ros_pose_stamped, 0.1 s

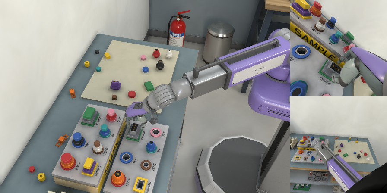R 561 482 77, 0 0 -100, 99 12 0, 18, tips 15 22 121, 15 73 123, 6 36 81, -8 30 74, -18 31 66. Base. Camera 230 1204 1086, 25 -64 -72, -93 -38 1
pose: {position: {x: 0.5612, y: 0.4816, z: 0.0773}, orientation: {x: 0.664, y: 0.748, z: 0.000, w: 0.002}}
gripper: {position: 0.0179}
thumb: {thumb_x: 0.0148, thumb_y: 0.0216, thumb_z: 0.1214}
index: {index_x: 0.0154, index_y: 0.0734, index_z: 0.1229}
middle: {middle_x: 0.0064, middle_y: 0.0357, middle_z: 0.0812}
ring: {ring_x: -0.0085, ring_y: 0.0301, ring_z: 0.0737}
little: {little_x: -0.0178, little_y: 0.0314, little_z: 0.0663}
base: {forward: 0.0000, left: 0.0000, turn_left: 0.000}

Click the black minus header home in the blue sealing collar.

pose: {position: {x: 0.5633, y: 0.4785, z: 0.0985}, orientation: {x: 0.662, y: 0.749, z: 0.000, w: 0.002}}
gripper: {position: 0.0177}
thumb: {thumb_x: 0.0148, thumb_y: 0.0214, thumb_z: 0.1214}
index: {index_x: 0.0153, index_y: 0.0740, index_z: 0.1229}
middle: {middle_x: 0.0064, middle_y: 0.0365, middle_z: 0.0852}
ring: {ring_x: -0.0085, ring_y: 0.0311, ring_z: 0.0766}
little: {little_x: -0.0175, little_y: 0.0323, little_z: 0.0701}
base: {forward: -0.0001, left: 0.0000, turn_left: 0.000}
